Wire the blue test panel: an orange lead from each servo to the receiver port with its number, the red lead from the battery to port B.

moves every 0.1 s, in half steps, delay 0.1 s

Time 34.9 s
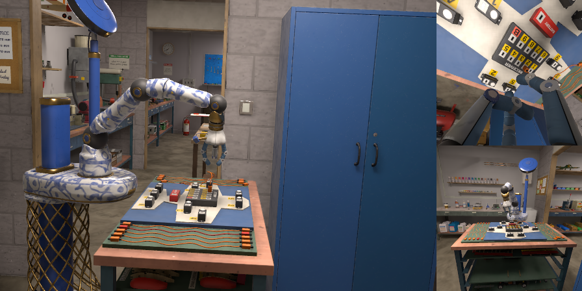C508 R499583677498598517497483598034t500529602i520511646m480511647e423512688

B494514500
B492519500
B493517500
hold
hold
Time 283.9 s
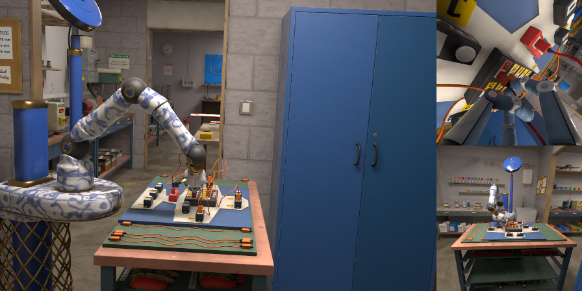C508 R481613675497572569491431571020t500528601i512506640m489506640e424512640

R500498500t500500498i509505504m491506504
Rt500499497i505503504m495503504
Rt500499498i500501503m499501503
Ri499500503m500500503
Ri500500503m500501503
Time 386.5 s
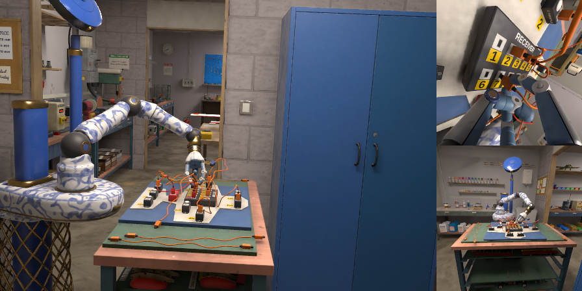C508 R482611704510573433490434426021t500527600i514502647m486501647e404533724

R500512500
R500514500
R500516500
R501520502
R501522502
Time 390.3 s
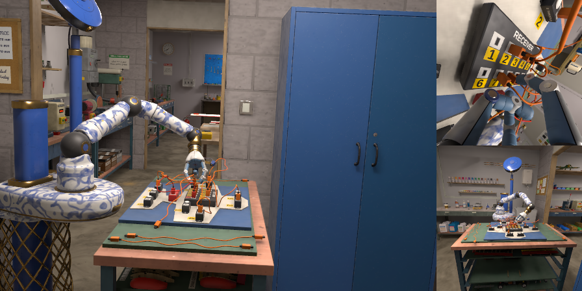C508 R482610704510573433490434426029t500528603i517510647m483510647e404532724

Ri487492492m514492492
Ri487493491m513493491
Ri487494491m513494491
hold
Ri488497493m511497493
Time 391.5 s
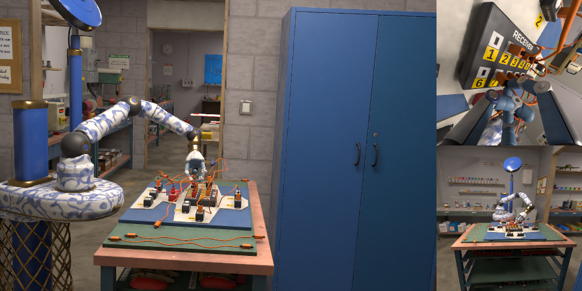C508 R482610703510573433490434426013t500528600i508501640m492502640e404532723

R502516496t500500501
Rt500500502
R502512499
hold
Rt500500499i489496494
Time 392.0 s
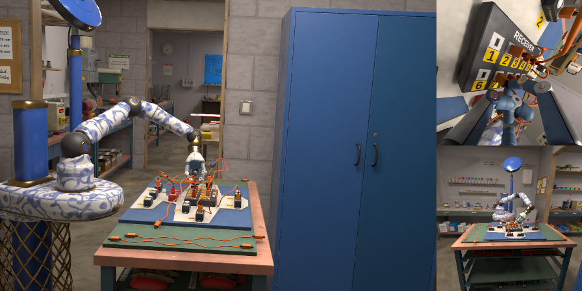C508 R482611703510573433490434426013t500528602i507502640m492503640e404533724

Rt500499498i506504502m493504502
Ri506504499m494504499
Ri506503499m493503499
Ri507503499m492501499
Rt500501500i511506503m489505502
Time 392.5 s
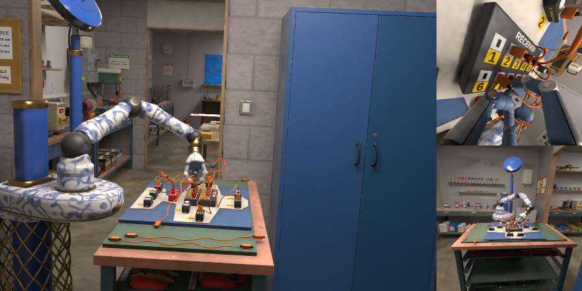C508 R482612703510573433490434426022t500527600i513506639m486506639e404533724

Rt500501501i507505505m493505505
Rt500501502i502502504m499503504
Ri499501503
Rt500500502i499501503m502500503
Rm500501503
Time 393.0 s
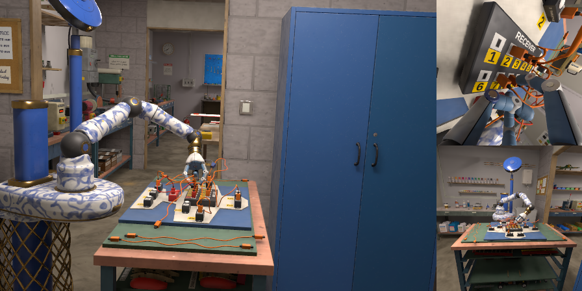C508 R482612703510573433490434426032t500528602i519511644m481510644e404533724

hold
hold
R500496503
R499490506
R498478510
R497468515
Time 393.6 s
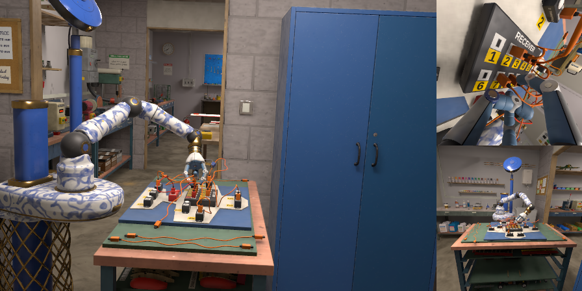C508 R482611703510574433490434426033t500528603i520512647m480512647e404533724

R498454520
R496444521
R497442518
R497448515
R499460508
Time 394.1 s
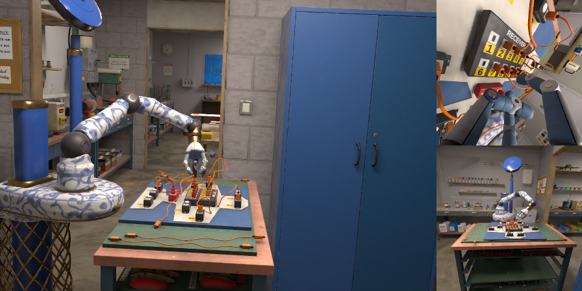C508 R481599708510574433490434426033t500528603i520512647m480512647e402528722

R500476503
R500488500
hold
R500500500
hold
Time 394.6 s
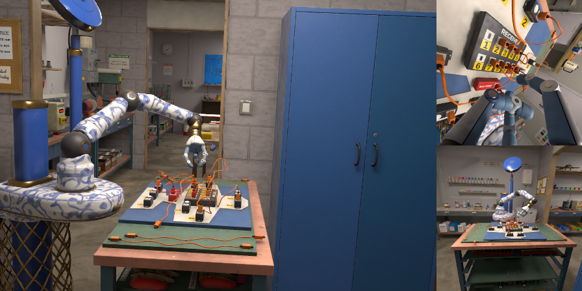C508 R481593709510574433490434426033t500528603i520512647m480512647e402527721

hold
B499504500
B496511500
B493519500
B491525500
B490529500
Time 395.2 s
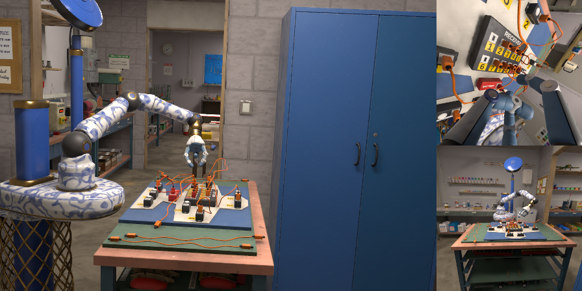C508 R481593714510574433490434426033t500528603i520512647m480512647e402527726

B489532500
B489532500
B490530500
B491526500
B493520500
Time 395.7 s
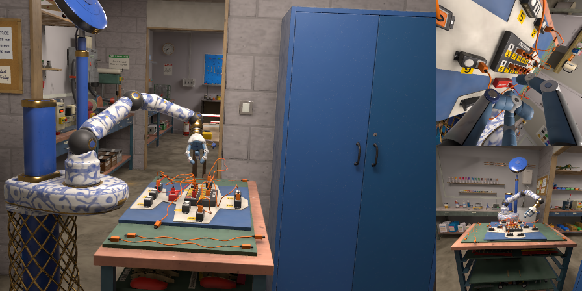C508 R482593731510573433490434426033t500528603i520512647m480512647e402527743

B496512500
hold
hold
hold
hold
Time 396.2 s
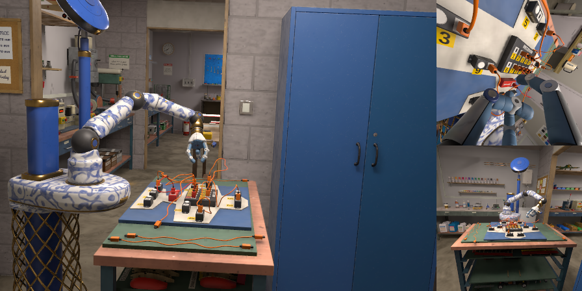C508 R482593737510573433490434426033t500528603i520512647m480512647e403527749

hold
hold
R498498491501496504500
R495496484499490508500
R493494469500484516500
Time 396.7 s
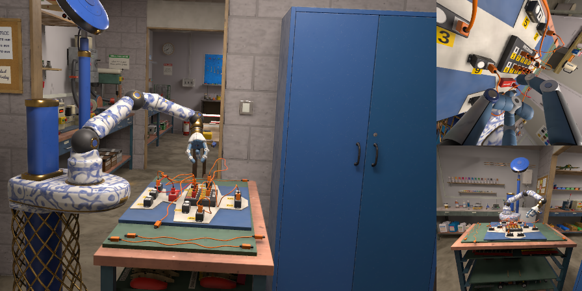C508 R482593736510574433492434426033t500528603i520512647m480512647e402526749

R488492456500476523500
R485486437502466532500
R481484425503458539500
R481482415501452543500
R480482411500450544500
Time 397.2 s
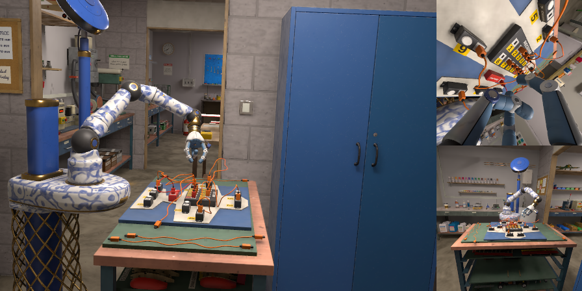C508 R478591723509577436527436427033t500528603i520512647m480512647e400514741

R477484411501448546500
R477486411502448544500
R478488410504446543500
R478490410504446543500
R478492410503446542500
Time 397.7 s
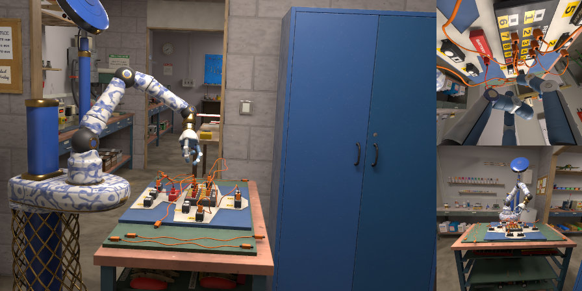C508 R472587697507581442582462457033t500528603i520512647m480512647e396497719

R477494408503444542500
R477494408503444542500
R478496410504444540500
R478496410503444539500
R477496408505442537500
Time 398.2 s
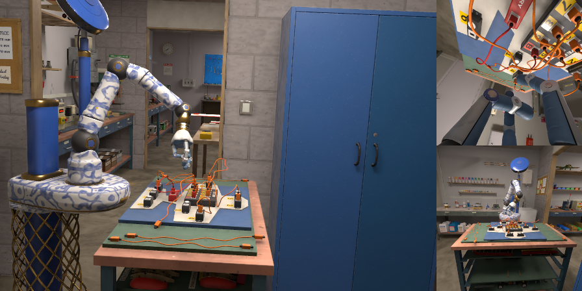C508 R466586675505585447600494500033t500528603i520512647m480512647e394491705

R477498408505442537500
R479498407505442537500
R478500410505440535500
R478502410505440535500
R478508410505440535500
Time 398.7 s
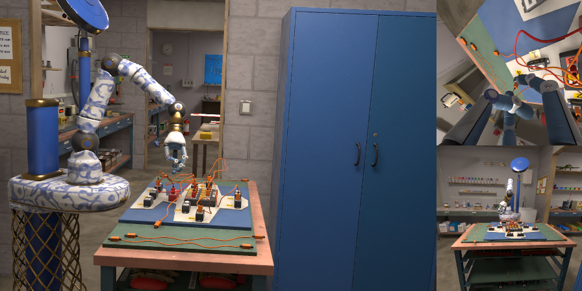C508 R460586651502588453583525551033t500528603i520512647m480512647e390488693

R481514413506438533500
R483526421508438532500
R483540431507442531500
R487556446506448526500e541516484
R490568459505456519500
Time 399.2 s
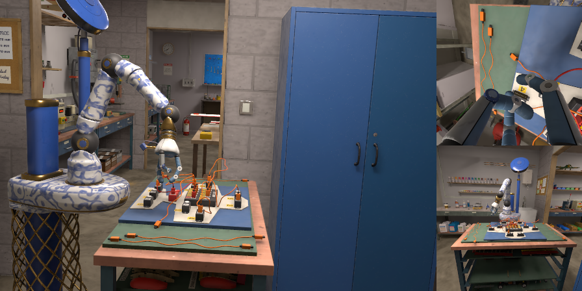C508 R454593628499591459529539587033t500528603i520512647m480512647e397490684

R493574475504466515500
R496576485503476510500
R499566493501488504500
R499552496
R499534498500498500500
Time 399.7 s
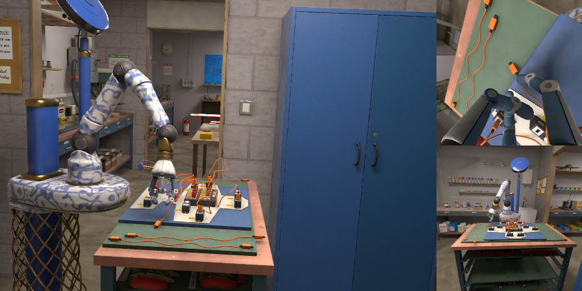C508 R453612622498592461504539592033t500528603i520512646m480512647e409497681

R499520498
hold
R500502500
hold
hold
R498512488503502500500
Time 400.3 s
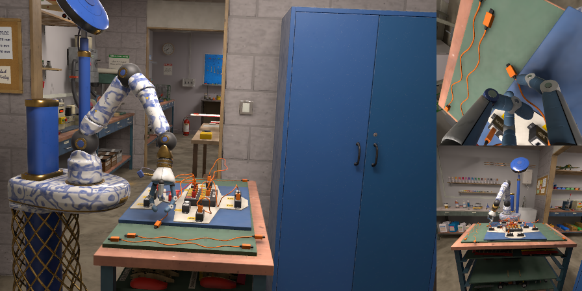C508 R453616622498592462504538592033t500528603i520512646m480512647e411498680

R497524477507502499500
R496534470509502498500
R496538473509502498500
R498532481
R500522490503500500500
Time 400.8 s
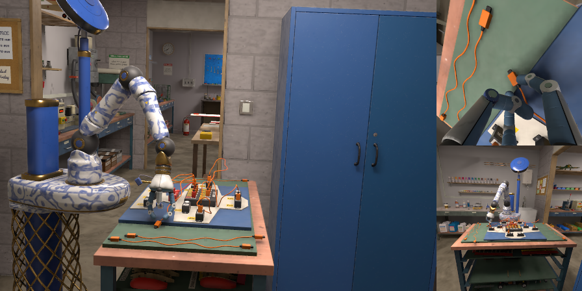C508 R452623616498594467506533594033t500528603i520512647m480512647e415502672

R497516497
R499512498
R499508498
R500502500
hold
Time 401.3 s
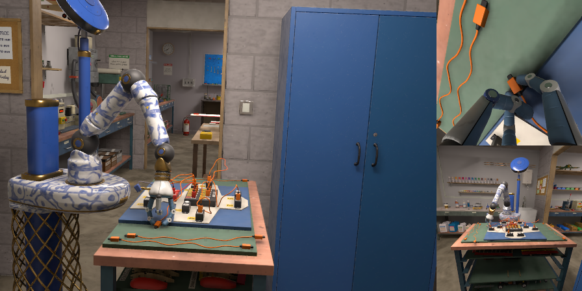C508 R452627615498595468505532594033t500528603i520512647m480512647e417504671

hold
Ri494496501m506496501
hold
Ri493496500m507496500
Ri491494498m509495498
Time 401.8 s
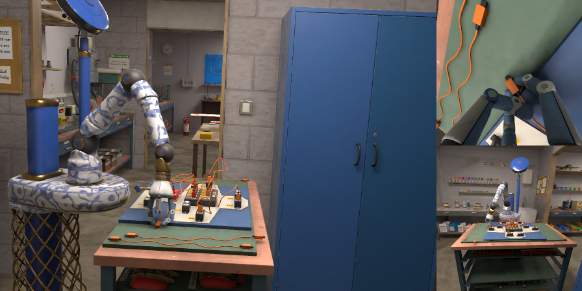C508 R452627616498595468505532594027t500528603i515508648m484509648e417504671

Ri490495497m510495497
Ri489496497m511495497
Ri489498497m511497497
hold
Ri489499496m511498496
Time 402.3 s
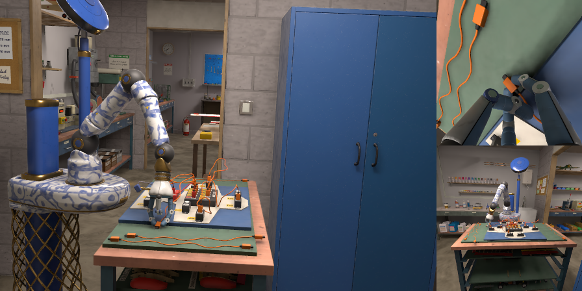C508 R452627616498595468505532594023t500528603i514505649m486506649e417504671

hold
hold
hold
Ri491498497m509497497
Ri486495493m515494493
hold
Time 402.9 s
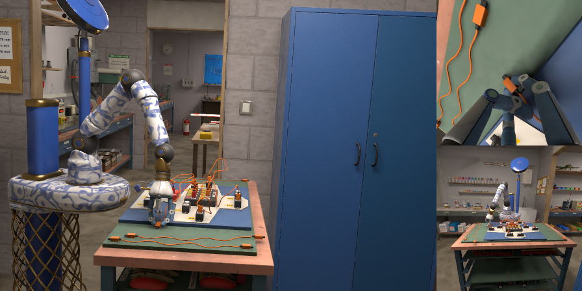C508 R452627616498595468505532594023t500528603i514504649m486506649e417504671

Ri486497493
Ri486499494m514497493
Ri486500495
Ri486501495
hold
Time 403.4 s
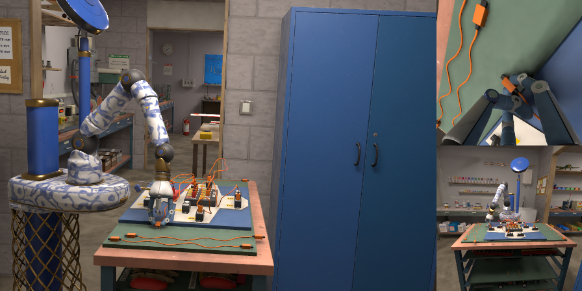C508 R452627616498595468505532594022t500528603i514502648m486504648e417504671

hold
Ri485498493m515496493
Rt500500498
Rt500500497
hold
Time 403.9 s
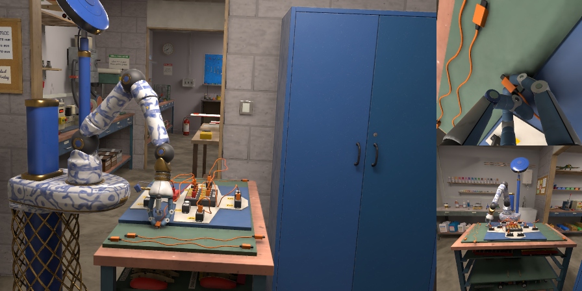C508 R452627616498595468505532594022t500528601i514501647m486503648e417504671

Rm515496492
Rt500500501
hold
hold
hold
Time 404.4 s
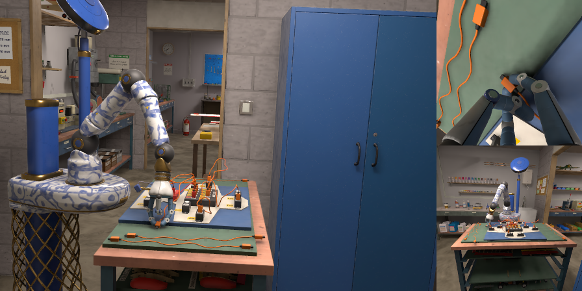C508 R452627616498595468505532594021t500528601i514500647m486503647e417504671

R500494500
R500488500
R500476500
R500460500502500499500
R498438501506500501500
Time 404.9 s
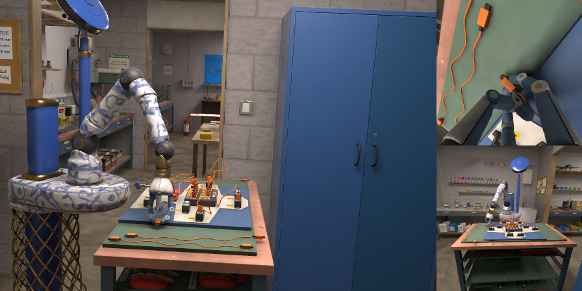C508 R452623616498595468505532594021t500528601i514500647m486503647e415502671

R498418504510500500500
R497402513520500499500
R495394525529500497500e429464498
R491398543539500497500
R488410564544500498500
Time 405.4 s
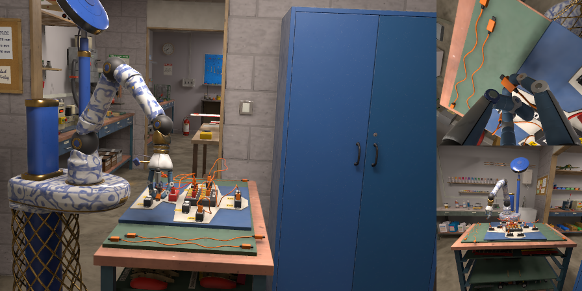C508 R450597622500599487506513599021t500528601i514500647m486503647e396491671

R483430583550500498500
R478448600552498497500
R475468613553498496500
R473484619554500497500
R472500621554500497500
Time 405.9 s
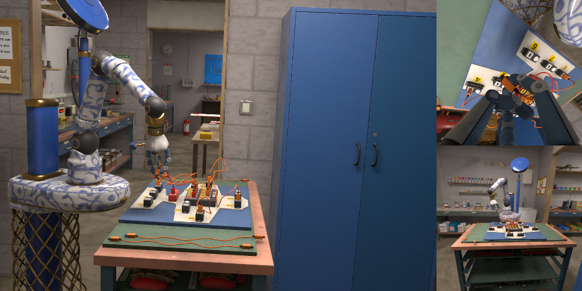C508 R445585649504595531505469595021t500528601i514500647m486503647e385487673

R473510619554500497500
R473524617554500497500
R475538613554500497500
R477552599549500497500
R481564582542500497500
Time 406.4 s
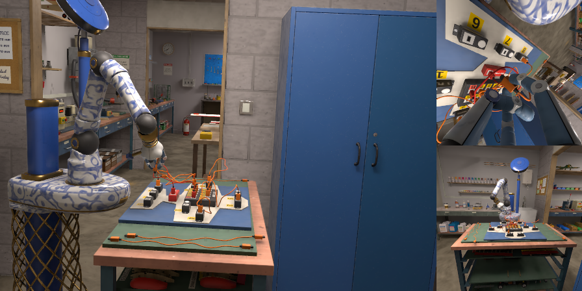C508 R439590678506574567503433574021t500528601i514500647m486503647e386488671

R485570558532500498500
R490572539523502500500
R495564522514502499500
R496552508507500499500e547534472
R497536503
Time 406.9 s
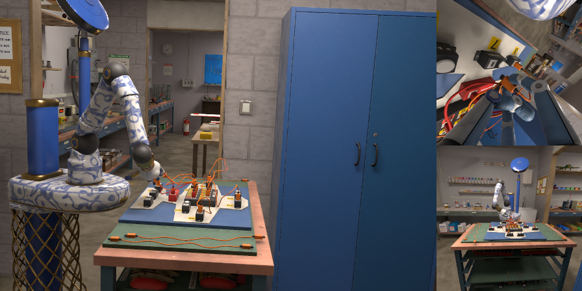C508 R436607690507557582501418557021t500528601i514500647m487503647e402497660

R498522501
R500510500
hold
R500500500
hold
